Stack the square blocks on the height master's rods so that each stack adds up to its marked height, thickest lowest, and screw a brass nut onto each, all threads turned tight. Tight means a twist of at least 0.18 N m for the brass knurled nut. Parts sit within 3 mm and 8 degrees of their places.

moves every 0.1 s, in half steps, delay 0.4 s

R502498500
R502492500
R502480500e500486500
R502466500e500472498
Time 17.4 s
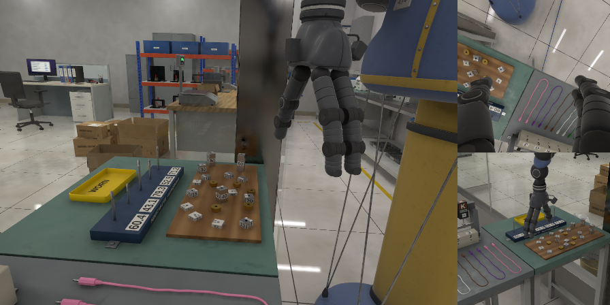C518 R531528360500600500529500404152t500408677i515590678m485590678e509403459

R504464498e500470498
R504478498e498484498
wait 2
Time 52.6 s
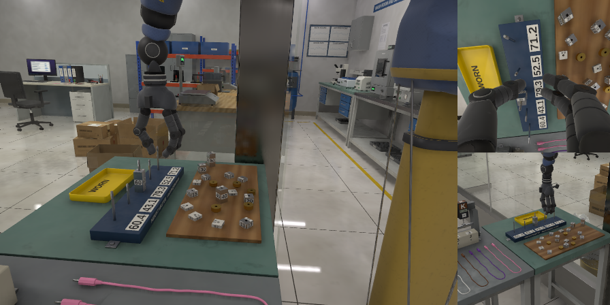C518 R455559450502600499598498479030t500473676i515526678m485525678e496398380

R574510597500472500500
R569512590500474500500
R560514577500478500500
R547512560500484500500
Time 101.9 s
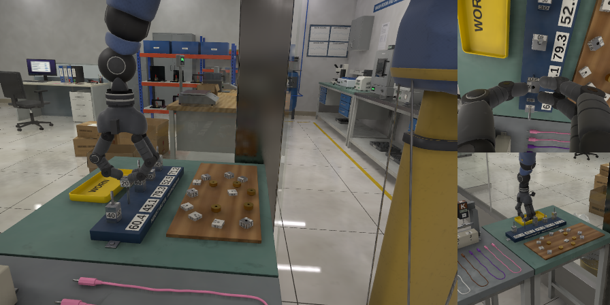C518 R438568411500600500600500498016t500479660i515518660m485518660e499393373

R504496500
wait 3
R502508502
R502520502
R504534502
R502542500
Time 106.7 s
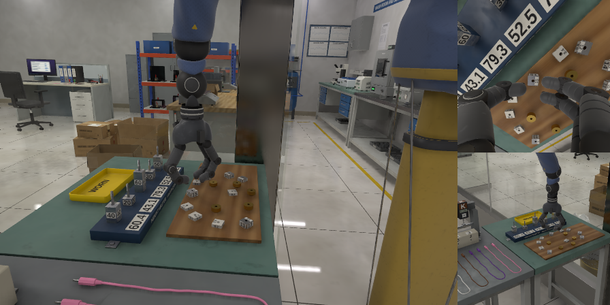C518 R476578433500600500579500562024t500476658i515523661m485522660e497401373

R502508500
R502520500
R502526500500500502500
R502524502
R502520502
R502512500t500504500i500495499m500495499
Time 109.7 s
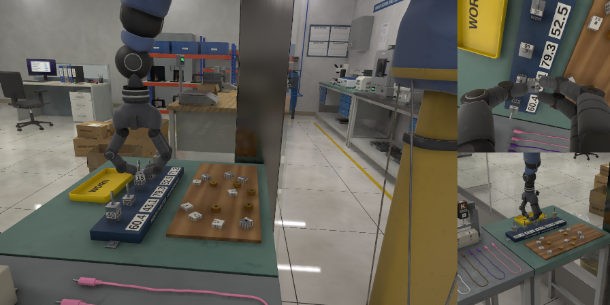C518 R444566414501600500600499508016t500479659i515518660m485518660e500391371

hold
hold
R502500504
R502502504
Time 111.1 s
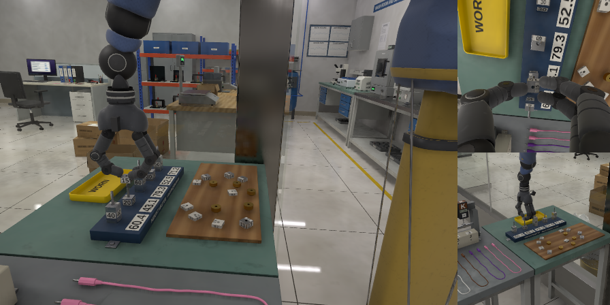C518 R439566411500600500600500497016t500479659i515518660m485518660e499392373

R502504502
R502504502
hold
hold
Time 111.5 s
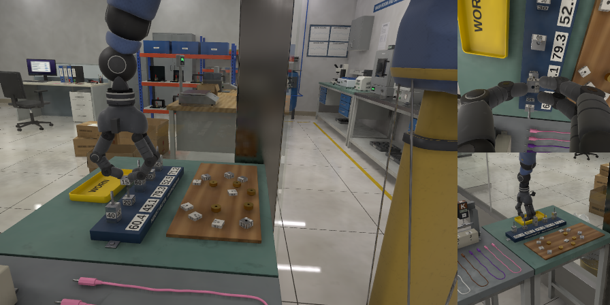C518 R439568411500600500600500497016t500479659i515518660m485518660e499393373

hold
R502506500
R502518500
R502528502
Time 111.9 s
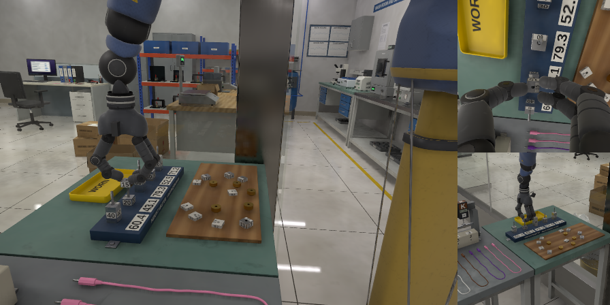C518 R439569411500600500600500497016t500479659i515518660m485518660e498394374

R502530502
R502522502
R502512502
hold
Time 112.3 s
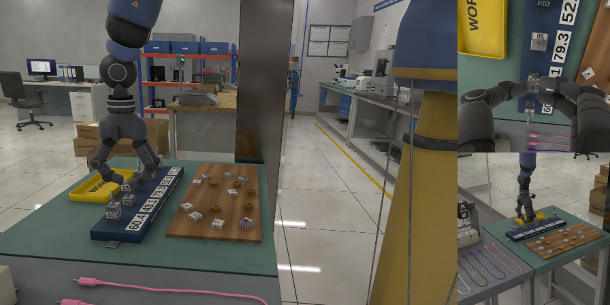C518 R439572411500600500600500497016t500479659i515518660m485518660e498395374

hold
Rt500507496i500494497m500494497
Rt500502499i500498499m500498499
Rt500499500i500501500m500501500
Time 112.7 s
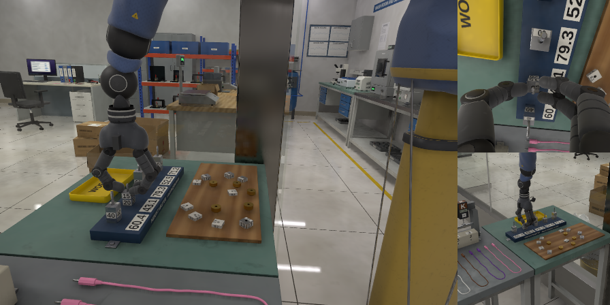C518 R439577411500600500600500497017t500479659i515518660m485518660e497399376

Rt500498500i500502500m500502500
Rt500496500i500504500m500504500
Rt500497500i500504500m500504500
hold
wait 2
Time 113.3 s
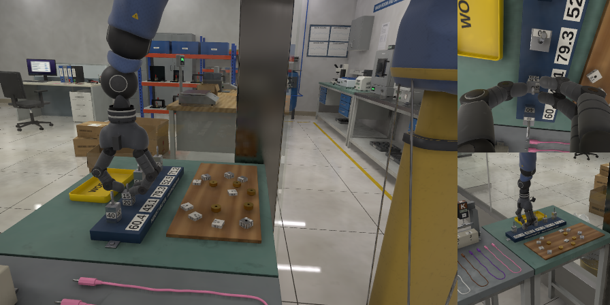C518 R439577411500600500600500497019t500478659i515519660m485519660e497399376

R502486500
R504472502
R508454505500498500500t500501500
R515446513500496500500
R536450531500488500500
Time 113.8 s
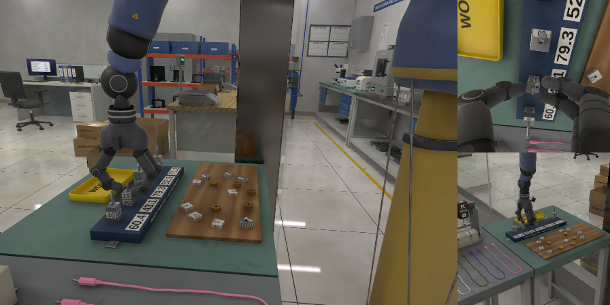C518 R439577411500600500600500497024t500475659i515522660m485522660e497399376

R558464553500482500500
R576480569500476498500
R584494577500474498500
R589504582500472500500e492530501
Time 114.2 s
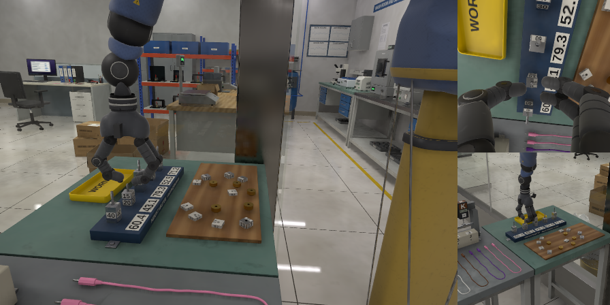C518 R441567413499600500600501500024t500476659i515522660m485522660e499391373

R589510582500472500500
R589514582500472498500
R590518580500472498500
R590520580500472500500
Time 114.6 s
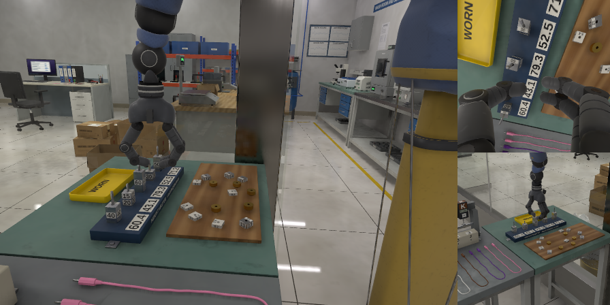C518 R455564425500600500599500515024t500476659i515522660m485522660e500390371

R588522580500472500500
R586526579500474498500
R584530575500474498500
R575528565500478500500
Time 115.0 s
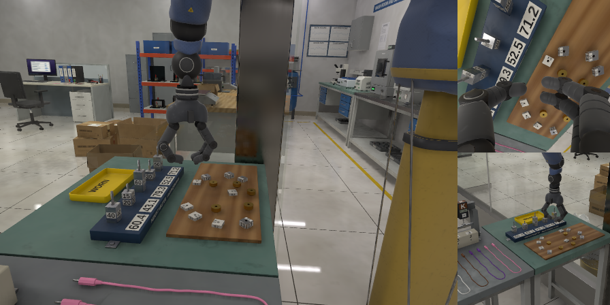C518 R476568444499600500592500538024t500476659i515522660m485522660e497400375

R562526553500482500500
R541520536500488500500
R525514518500492500500
R511506507
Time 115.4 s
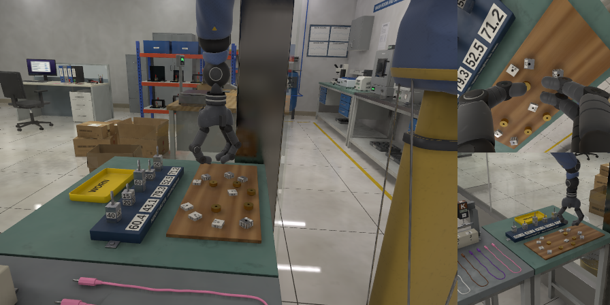C518 R492573459500600500584500554024t500476659i515522660m485522660e494409381

hold
R502498500
hold
hold
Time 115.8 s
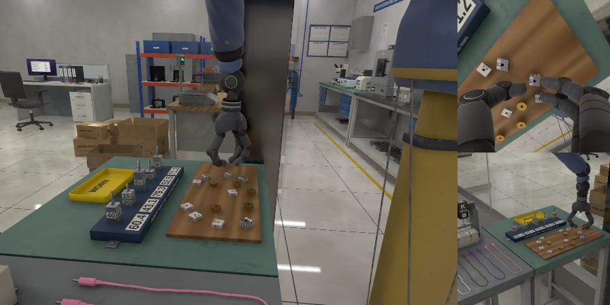C518 R502578467500600500578500563024t500476659i515522660m485522660e492418387

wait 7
R502498498
hold
hold
hold
R500508498
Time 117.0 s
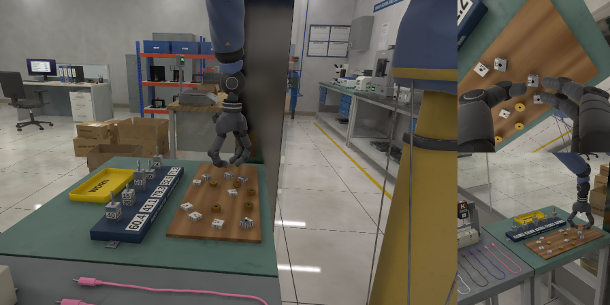C518 R502578467500600500578500563024t500476659i515522660m485522660e492418387

R500518498
R502524498
R502524498
R502518500
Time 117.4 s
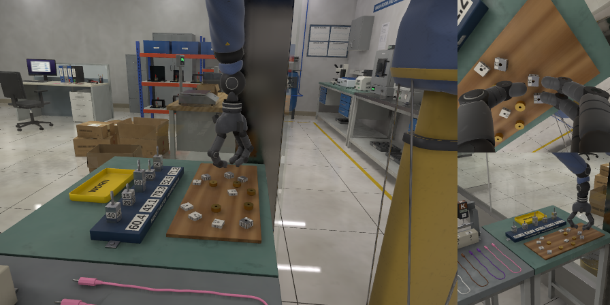C518 R502579467500600500578500563024t500476659i515522660m485522660e492418387

R502512500t500504500i500495500m500495500
Rt500505500
Ri500495500m500495500
Rt500499500i500500499m500494500
